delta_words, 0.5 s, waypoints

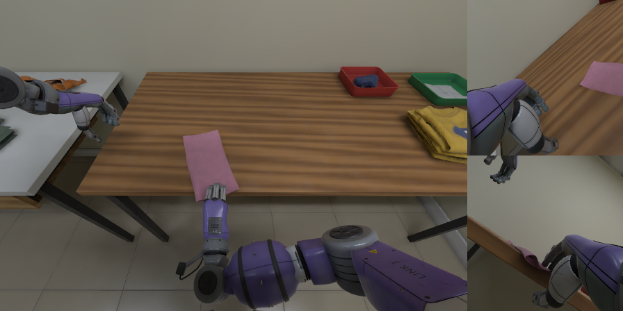R -59 519 243, 0 61 79, 0 -79 61, 47, tips 15 17 124, 21 79 126, 4 79 125, -13 77 122. L -348 343 362, 0 100 0, -22 0 -97, 50, tips 15 -15 124, 21 -79 125, 4 -80 126, -13 -80 121. Base. Head 0 52. Camera 506, 0 78 62, 100 0 0

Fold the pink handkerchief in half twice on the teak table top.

R right 2 up 4 away 2 tipaway 0 close 16t500508501i500495499m500493500r500493500 L away 1 open 1t500500500i500500500m500500500r500500500 B500500500 E500500
